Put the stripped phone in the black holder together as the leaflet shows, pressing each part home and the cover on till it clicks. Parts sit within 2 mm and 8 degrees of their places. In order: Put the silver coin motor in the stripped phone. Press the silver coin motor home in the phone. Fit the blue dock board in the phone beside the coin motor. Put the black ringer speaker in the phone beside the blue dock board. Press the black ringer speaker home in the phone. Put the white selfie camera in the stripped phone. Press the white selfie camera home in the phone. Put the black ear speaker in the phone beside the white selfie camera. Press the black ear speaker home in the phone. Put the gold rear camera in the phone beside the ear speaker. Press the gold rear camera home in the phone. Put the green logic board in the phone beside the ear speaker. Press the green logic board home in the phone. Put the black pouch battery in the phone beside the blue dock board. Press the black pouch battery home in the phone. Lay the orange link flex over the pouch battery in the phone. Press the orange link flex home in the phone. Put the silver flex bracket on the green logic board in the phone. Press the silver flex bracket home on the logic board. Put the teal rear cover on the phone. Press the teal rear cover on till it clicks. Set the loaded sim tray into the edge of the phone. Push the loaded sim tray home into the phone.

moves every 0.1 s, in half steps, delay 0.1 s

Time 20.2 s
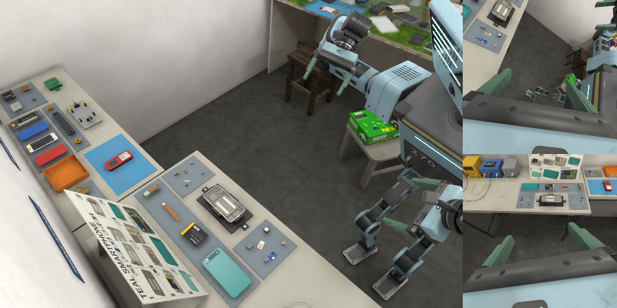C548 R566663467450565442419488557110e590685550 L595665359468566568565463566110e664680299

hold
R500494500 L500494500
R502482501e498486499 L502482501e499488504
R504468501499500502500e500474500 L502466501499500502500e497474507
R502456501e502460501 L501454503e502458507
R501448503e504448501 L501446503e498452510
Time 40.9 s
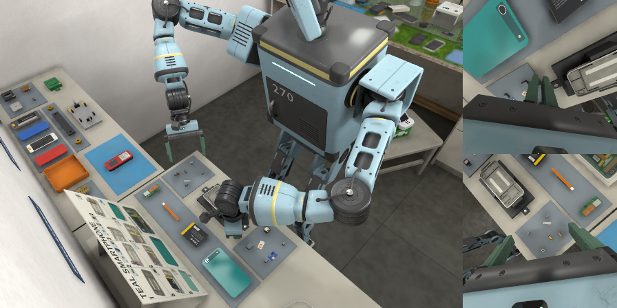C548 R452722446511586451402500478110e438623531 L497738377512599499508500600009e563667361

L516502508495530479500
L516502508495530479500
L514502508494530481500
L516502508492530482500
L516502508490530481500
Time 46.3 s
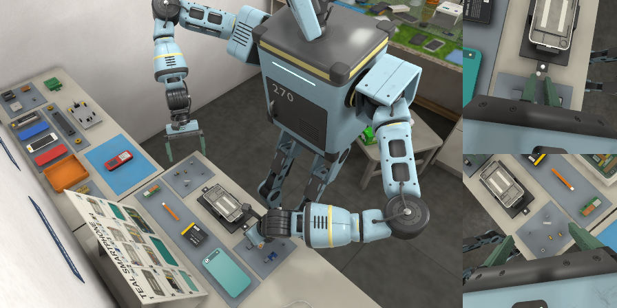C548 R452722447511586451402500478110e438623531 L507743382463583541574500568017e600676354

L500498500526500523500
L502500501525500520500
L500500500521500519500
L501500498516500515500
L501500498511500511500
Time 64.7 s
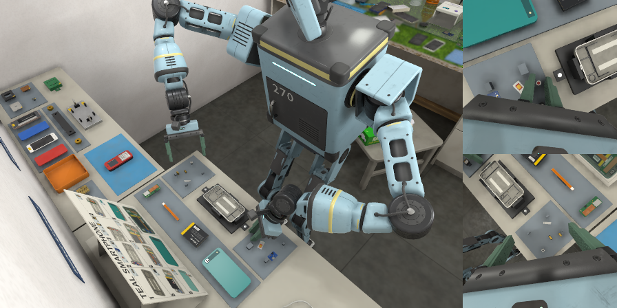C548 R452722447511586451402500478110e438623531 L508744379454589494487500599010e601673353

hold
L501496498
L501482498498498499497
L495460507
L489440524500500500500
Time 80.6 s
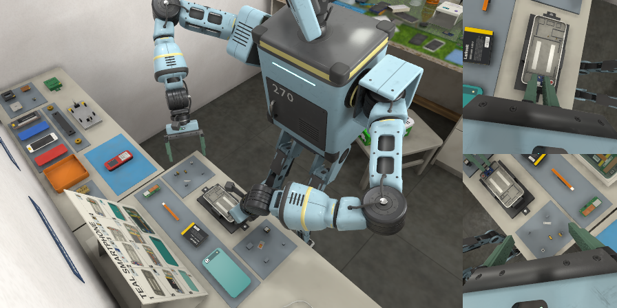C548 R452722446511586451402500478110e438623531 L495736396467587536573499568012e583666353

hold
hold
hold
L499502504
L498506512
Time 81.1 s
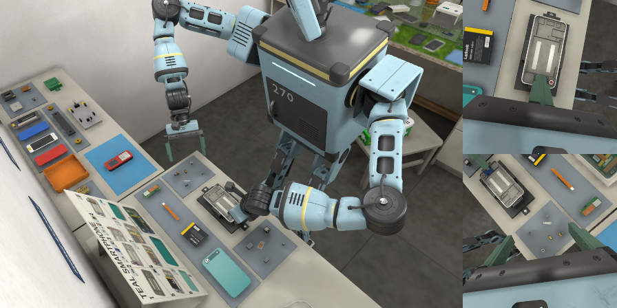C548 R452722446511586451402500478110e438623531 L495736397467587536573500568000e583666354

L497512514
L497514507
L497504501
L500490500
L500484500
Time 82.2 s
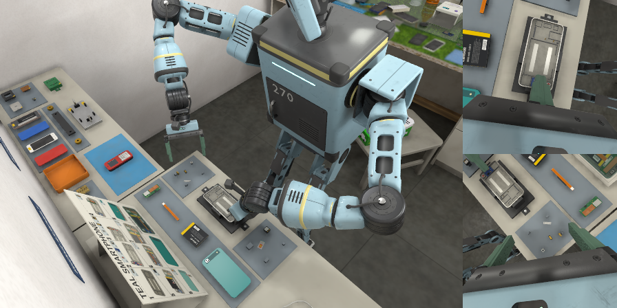C548 R452723446511586451402500478110e438623531 L496734397467587536573500568010e585665353

L576496458502500501500e585490485
L584502453
L581502456502498501500
L561512468
L538524480
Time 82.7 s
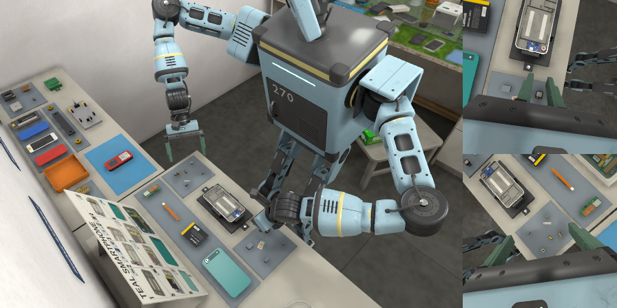C548 R452722446511586451402500478110e438623531 L516733386465586537572500569026e608663351

L516526491500500500500
L503520497
L500512500
L500504500
hold
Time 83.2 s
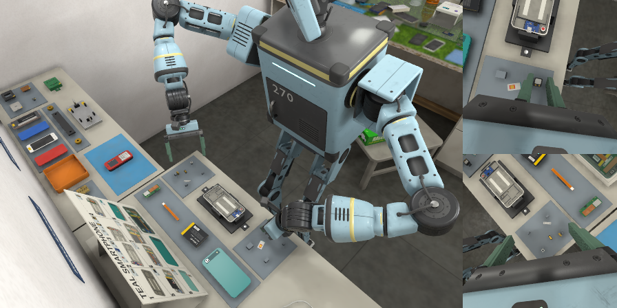C548 R452722446511586451402500478110e438623531 L520738385465586537572500569026e609665351

hold
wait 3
L497508501
L496514500502500501500
L497514501
L498510499
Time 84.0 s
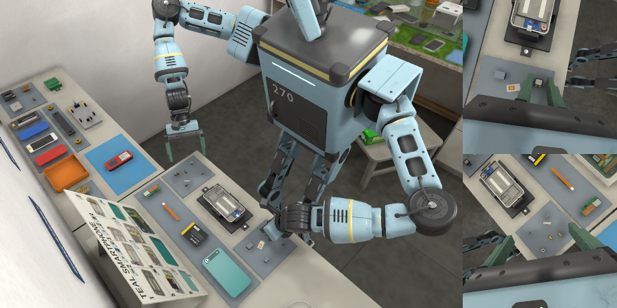C548 R452722446511586451402500478110e438623531 L519740385465586537572499569026e609666351

hold
hold
hold
L502500501500500500488
hold
hold
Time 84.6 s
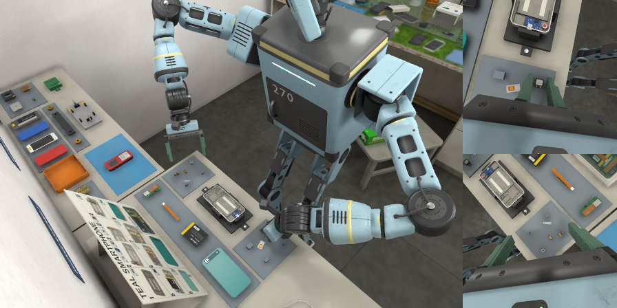C548 R452722446511586451402500478110e438623531 L519741385465586537572499569018e609666351

hold
L500494500
L500480500500500500496
L488466504
L469458509
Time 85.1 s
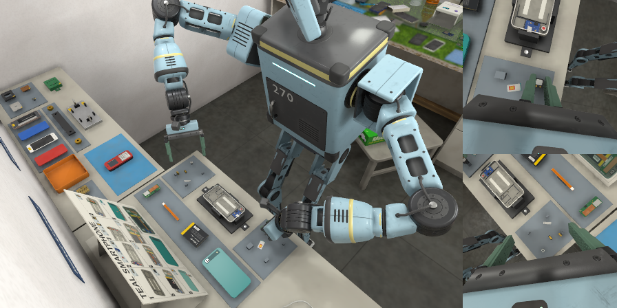C548 R452722446511586451402500478110e438623531 L518737385465586537572499569017e609665351

L444466517e448486497
L425484523500502500500e425494499
L415496526
L417502528
L424496525499500502500
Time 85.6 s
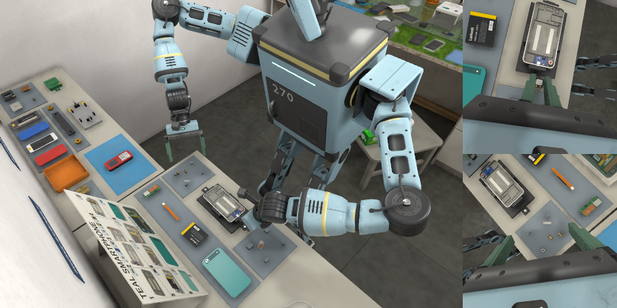C548 R452723446511586451402500478110e438623531 L499733391466586538573499568017e589664352

L439498520
L461504513
L483510506
L496512500
hold
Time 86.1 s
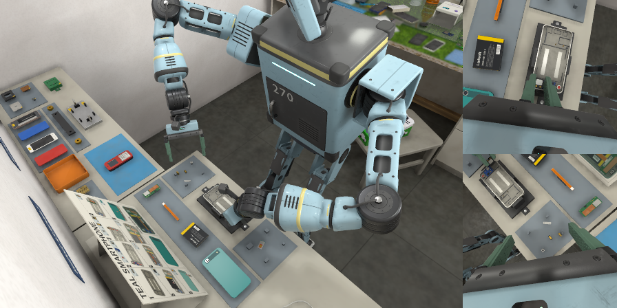C548 R452722446511586451402500478110e438623531 L489734394465586538573500568017e580666354

hold
hold
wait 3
L498504499500502500500
L498510499
L500510500
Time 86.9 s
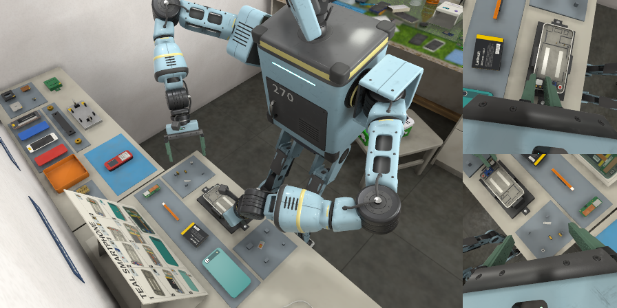C548 R452722447511586451402500478110e438623531 L489735394465586538574500568017e579667355

L500506500
hold
hold
hold
L500500500500500500510
L500500500500500500504
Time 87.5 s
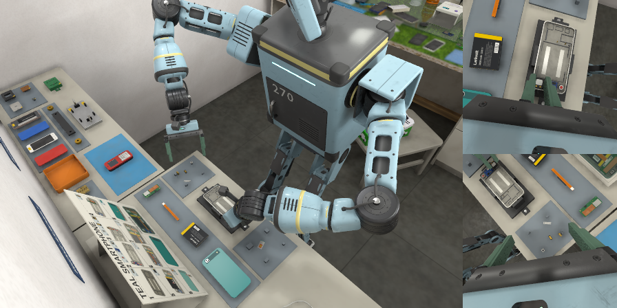C548 R452722446511586451402500478110e438623531 L489736394465586538574500568018e579668355

L500498500
L500492500
L500492500
L500496500
hold
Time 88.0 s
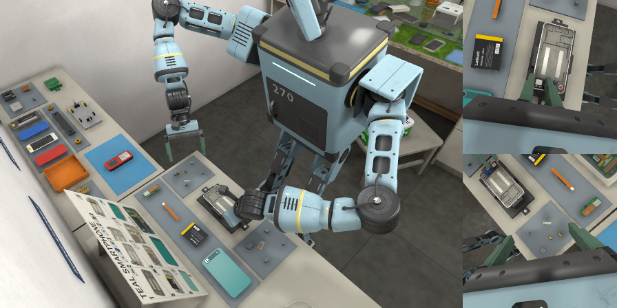C548 R452722446511586451402500478110e438623531 L489735394465586538574500568021e580667354

hold
L500500500500500500479
hold
hold
hold
L500504500
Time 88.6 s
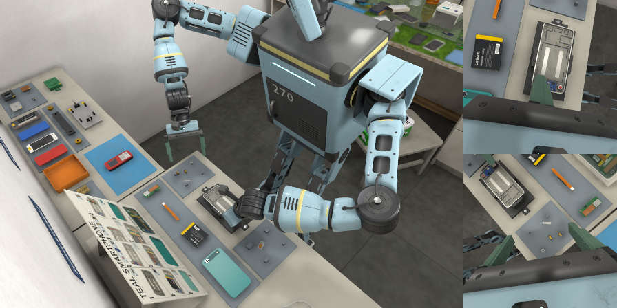C548 R452722446511586451402500478110e438623531 L489735394465586538574500568000e580667354

L500510500
L500514500
L500514500
L500520500
L500524500
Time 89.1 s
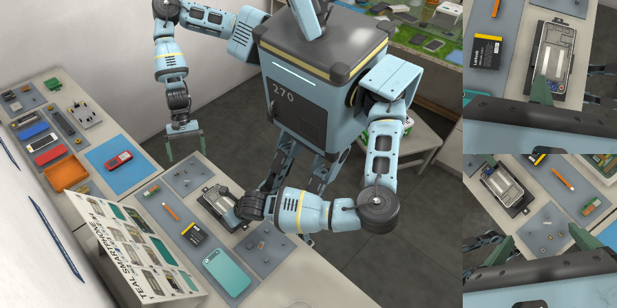C548 R452722447511586451402500478110e438623530 L489736394465586538573500568000e580668355

L500524500
L500526500
hold
hold
R498510506500492500460 L500504500
R499522513502482501460 L501482498
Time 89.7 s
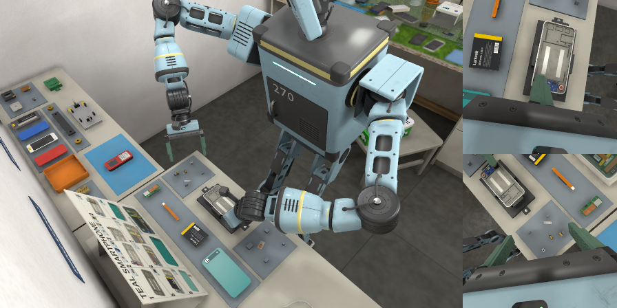C548 R453723447512586451403500477110e438624531 L489737394465585539574500568000e580668355

R499526519502476501460 L510456485498492499500e519466488
R503524520502472501460 L524438466497484501500
R506528524503468499460 L541454447498478499500
R505530521503468499460 L552478432501472498500
R501530520502468501472e495534509 L552488424501470498500
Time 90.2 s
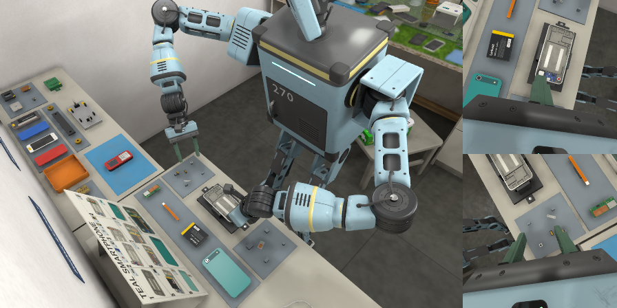C548 R453730452523587457411501454043e436635537 L496726385461586532564500577000e592661351

R501528520502470501500e496520499 L552488426500470500500
R503528520502470501500e497516492 L549490433500470500500
R502528518502472501500e497512486 L544490442499470497500
R501524509502482501500e497506484 L532494456499474497500
R500518504e499502487 L520496471500480500500
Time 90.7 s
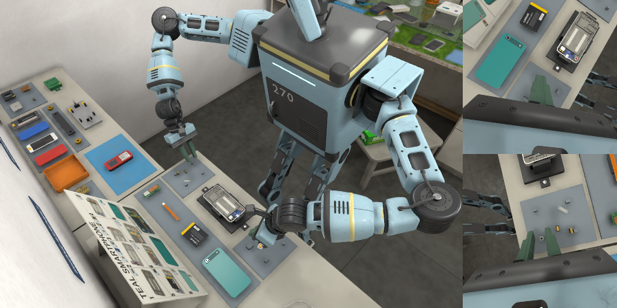C548 R453738457533588466427501432022e435639534 L509723367454587519539500592000e609657350

R499510502e500500496 L509500486500488500500
Re500500496
hold
hold
hold
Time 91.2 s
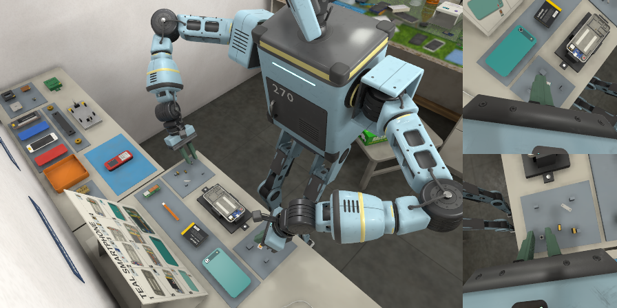C548 R453739458533588466428501431022e435639533 L511723364453587516532500595000e611657350

hold
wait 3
R500484500
R500464500
R500448500
R502442501
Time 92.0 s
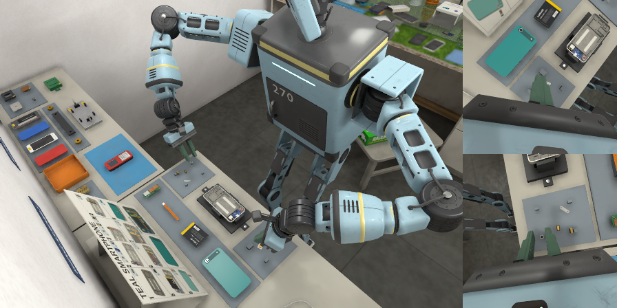C548 R453733458533588466428501431022e436635536 L511723364453587516532500595000e611657350

R502450501
R502464501
R500482500
R500494500
hold
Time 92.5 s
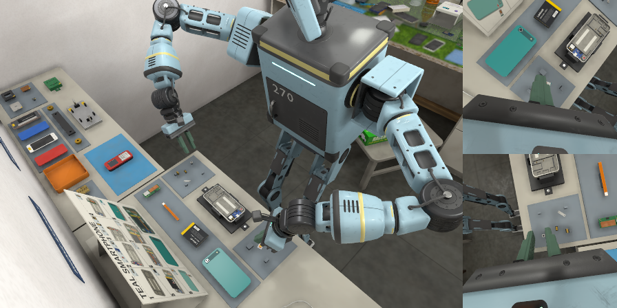C548 R453724458533588466428501431022e437630539 L511723364453587516532500595000e611657350

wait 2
R497500503
R490498509499502502500
R482496513500504504500
R477494517502504505500
R472492524503506503500
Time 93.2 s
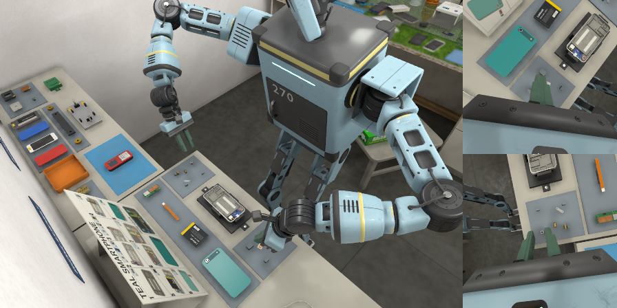C548 R450723460530589466426500433022e438630542 L511723365453587516533500595000e611657350

R467490530502508505500
R463488535504508506500
R460486538504510506500e513484533
R458486542504512506500
R459486546503512508500
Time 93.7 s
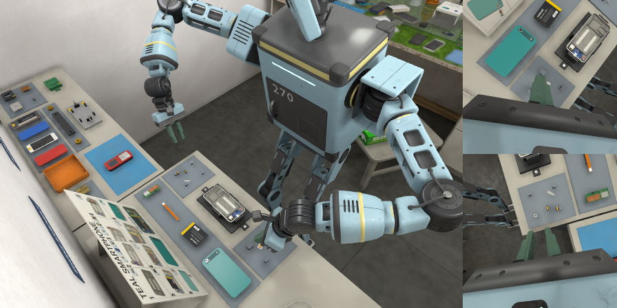C548 R439720470523591467420498440022e441627551 L511723364453587516532500595000e611657350

R459486551502514505500
R462488554502514505500e519498550
R464490555502514505500e521498546
R469490554501514503500e524506550 Le500496500
R475496555502516501500
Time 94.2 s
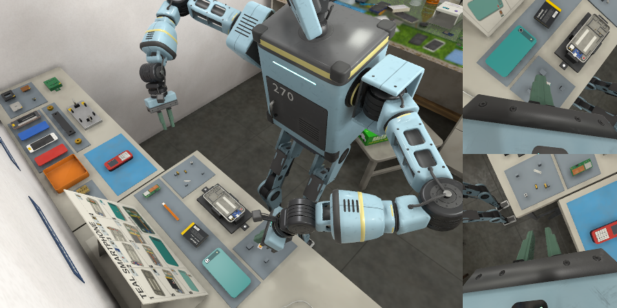C548 R429716484514593465413495451022e447628566 L511722364453587516533500595000e611656351

R483502551503516499500
R486498542498514499500
R492506538497512497500
R499512532498510495500
R504516523498508495500e520538527
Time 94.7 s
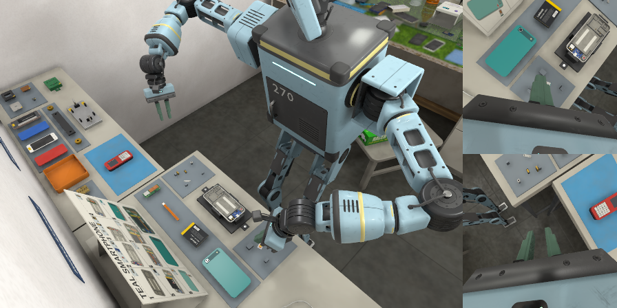C548 R426718496512592463408497462022e453638579 L511723365453587516532500595000e611656350

R510518512496506494500e512546526
R515520501497504492500e507554520
R520522493497502492500e505558510
R523524483495500492500e503560503
R523516472494496493500e503562497
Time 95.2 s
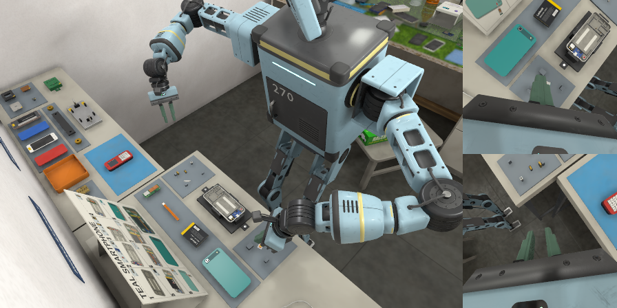C548 R431723495517589458406501465022e456652583 L511723364453587516532500595000e611656350

R526518465496494494500e497562490
R526514459496492494500e492554482
R528512455496490494500e487546473
R529512451496488494500e485544471
R528504449496486499500e483540466
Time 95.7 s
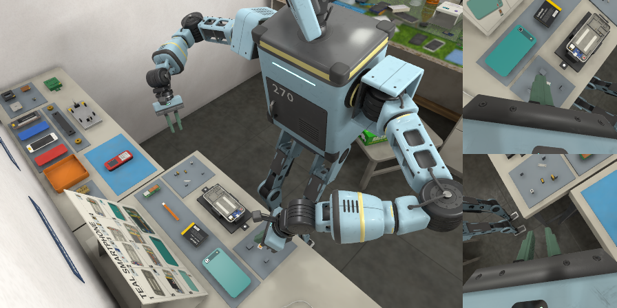C548 R438727484526586457410505457022e454667578 L511723364453587516532500595000e611656350

R530504449498486499500e484538464
R530500449498486499500e481532459
R527496450497486501500e481524459
R526498454499486502500e481520459
R523494457501486503500e481516459
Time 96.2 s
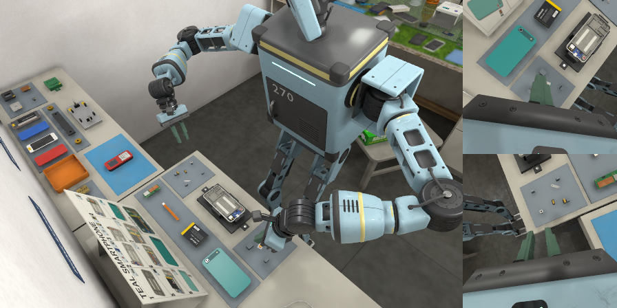C548 R446727470531586459417504445022e449675567 L511723364453587516532500595000e611656350

R521494461500486504500e483510461
R520494465500486504500e484508464
R516492470500488504500e485504466
R514494473501490503500e487502472
R513494477501492503500e490502475
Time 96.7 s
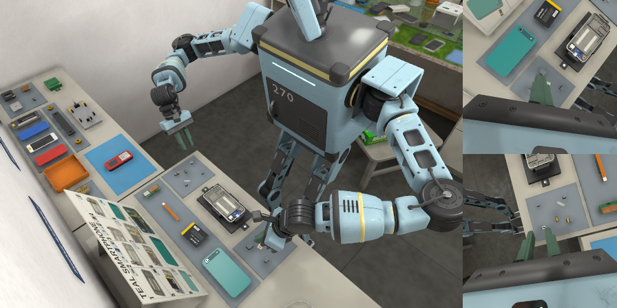C548 R452725461533587464424502435022e444677557 L511723364453587516532500595000e611657350

R509494482500494504500e493500480
R507496488500496504500e495500485
R505498493501496503500e495500490
R504498495
hold
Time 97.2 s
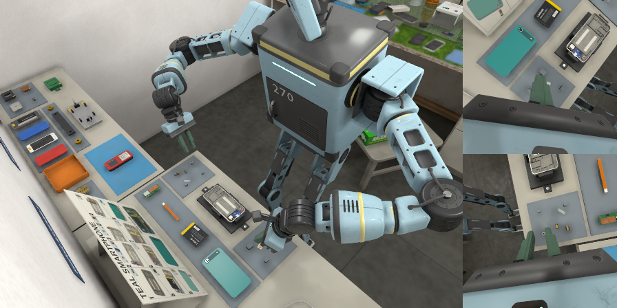C548 R453724458532589466427500432022e443677553 L511723365453587516532500595000e611657350

hold
hold
R500504500
R498526499
R499548497498500499500
R501558496
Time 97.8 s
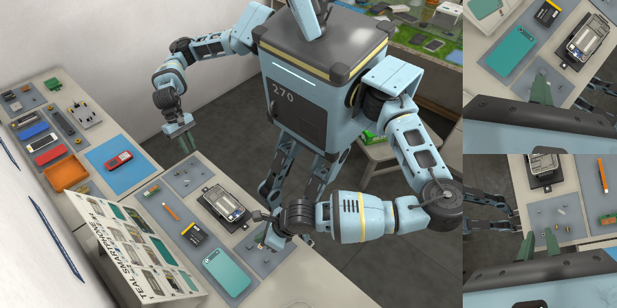C548 R453728457532588466427500432022e444679553 L511723364453587516532500595000e611657350

R501556496498498499500
R501542498
R499526497
hold
hold
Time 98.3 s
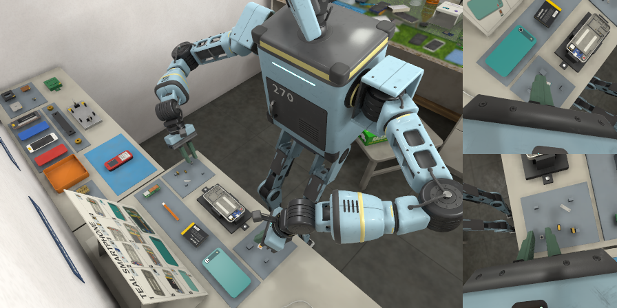C548 R454739457533588465428500431022e445683552 L511723364453587516532500595000e611657350

R499500502
hold
hold
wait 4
R500510500501502498494
R499518502
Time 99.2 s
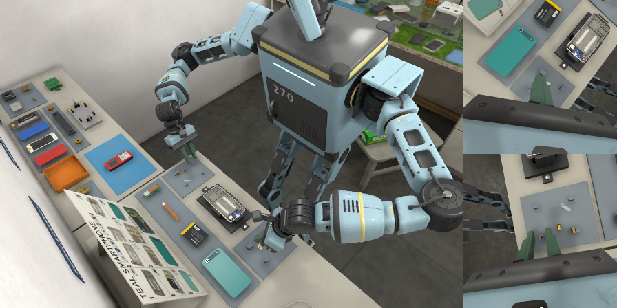C548 R453740457533588465427500432016e445683552 L511723364453587516532500595000e611656350

R499518502
R500510500
hold
R500502500
hold
hold
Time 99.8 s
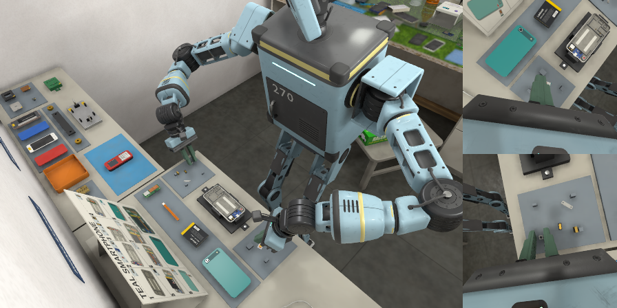C548 R453743457533588465427500432016e446684552 L511723364453587516532500595000e611657350

R500500500500500500491
hold
hold
hold
R500496500
R500484500500500500497
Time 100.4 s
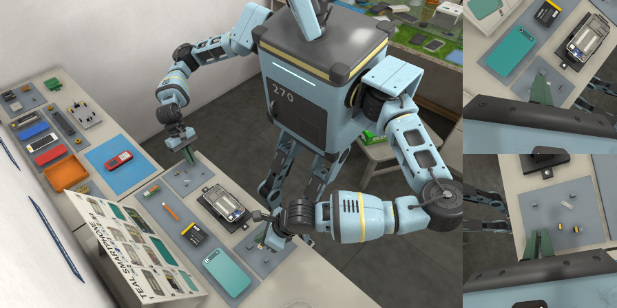C548 R453743457533588465427500432008e445684552 L511723364453587516532500595000e611657350

R501470496
R514458480
R528454461
R542470441
R551492427
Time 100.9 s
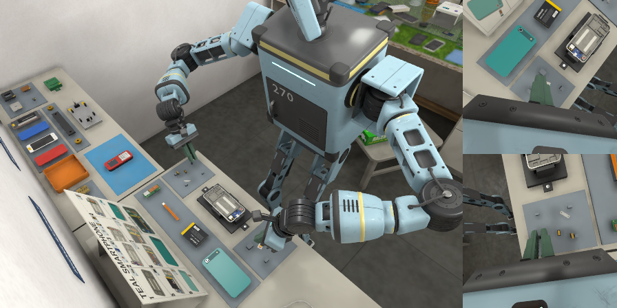C548 R457733451533588465427500432007e444684546 L511723365453587516532500595000e611656350

R556500421
R556500421
R555500422
R554502426
R546500436
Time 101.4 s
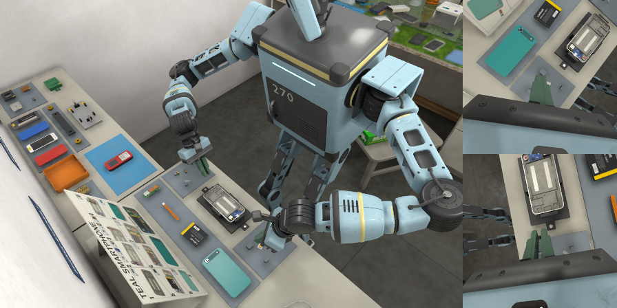C548 R473733430533588465427501432007e445691523 L511723364453587516532500595000e611657350

R536502450
R519510473499500502500
R507514492
R500512500
hold
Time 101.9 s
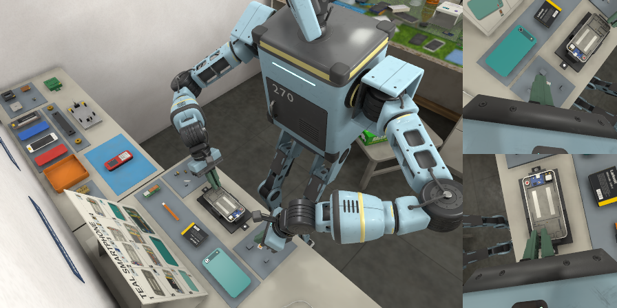C548 R479735421533588465427500432007e447694516 L511723364453587516532500595000e611657350

hold
hold
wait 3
R499506502
R499512502
R499514502
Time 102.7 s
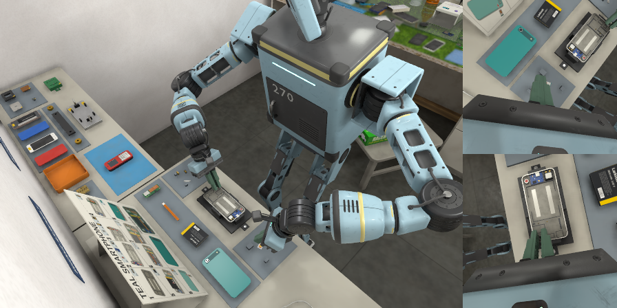C548 R479736421533588465427500432007e447694516 L511723364453587516532500595000e611657350

R500510500
R500506500
hold
hold
R500500500500500500504
hold
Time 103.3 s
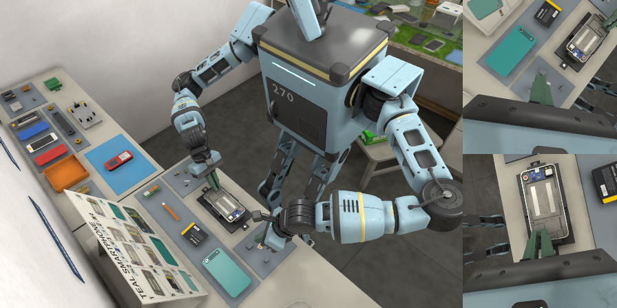C548 R479738422533588465427500432009e447695517 L511723364453587516532500595000e611657350

hold
hold
R500496500
R500490500
R500488500
hold
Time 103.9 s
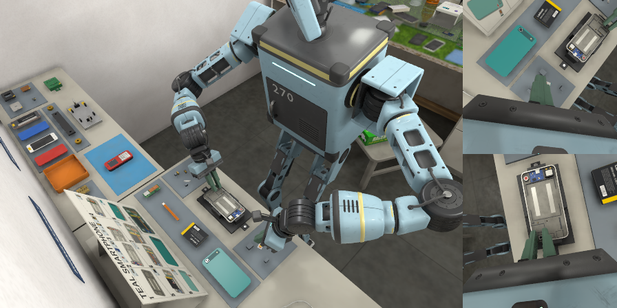C548 R479736421533588465427500432011e447694517 L511723364453587516532500595000e611657350

hold
hold
R500500500500500500489
hold
hold
hold
